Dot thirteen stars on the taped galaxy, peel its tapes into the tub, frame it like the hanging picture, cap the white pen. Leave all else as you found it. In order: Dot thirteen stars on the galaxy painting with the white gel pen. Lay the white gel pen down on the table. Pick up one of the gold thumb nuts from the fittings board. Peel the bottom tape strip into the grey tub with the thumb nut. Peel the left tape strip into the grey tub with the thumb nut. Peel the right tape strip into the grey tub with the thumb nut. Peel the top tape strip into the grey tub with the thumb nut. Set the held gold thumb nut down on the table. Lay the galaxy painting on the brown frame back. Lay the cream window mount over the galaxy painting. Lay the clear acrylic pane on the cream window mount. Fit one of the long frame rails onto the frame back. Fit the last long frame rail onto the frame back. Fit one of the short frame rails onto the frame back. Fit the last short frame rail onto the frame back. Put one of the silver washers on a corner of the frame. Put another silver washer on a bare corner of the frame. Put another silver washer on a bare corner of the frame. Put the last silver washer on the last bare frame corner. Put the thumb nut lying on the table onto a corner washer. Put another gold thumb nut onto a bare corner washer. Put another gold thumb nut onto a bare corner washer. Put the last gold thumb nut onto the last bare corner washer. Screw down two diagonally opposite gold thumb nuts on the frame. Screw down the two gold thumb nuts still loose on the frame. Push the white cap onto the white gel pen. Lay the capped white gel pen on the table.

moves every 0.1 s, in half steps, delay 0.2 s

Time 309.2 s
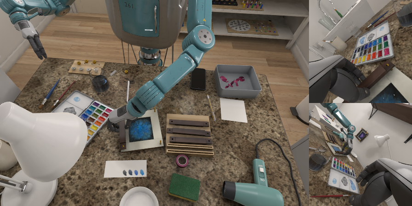C553 R380624411518594471551466421034t515523624i521571626m505571625e370616505 L468655340497600498599503513017t515468625i521436625m504436625e539599395

L497504501
hold
L500506500
L500510500
L502516501
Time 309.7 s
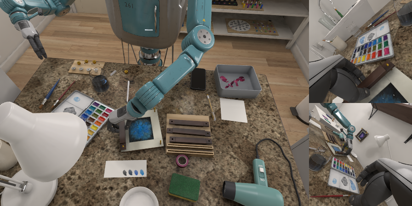C553 R380624411518594471551466421034t515523624i521571626m505571625e370616505 L468656340497600498599503513017t515468625i521436625m504436625e538599395

L502520501
L502522501
hold
Lt502485495m500506497
hold
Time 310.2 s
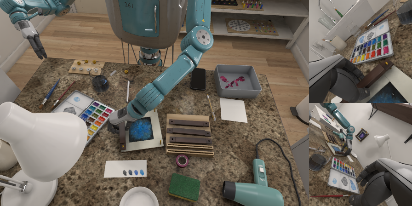C553 R380624411518594471551466421034t515523624i521571626m505571625e370616505 L468657339497600498599504514017t515468625i521437625m504436625e538600395

hold
L502508501
L502504501
hold
L502502501
L502504501
L502506501
